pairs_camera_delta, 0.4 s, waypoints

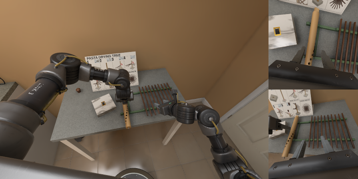R 162 85 674, -29 -9 95, 92 -29 26, 51. L -64 77 774, -3 32 95, 99 -11 7, 54. Base. Head 8 48. Camera 745, 0 -67 -74

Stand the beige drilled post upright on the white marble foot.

R: position x=+0 y=+0 z=+0 | L: position x=-10 y=+35 z=+74 rotation rx=-1.7 ry=-3.0 rz=-2.1 | base forward=+0 left=+0 turn_left=+0.0
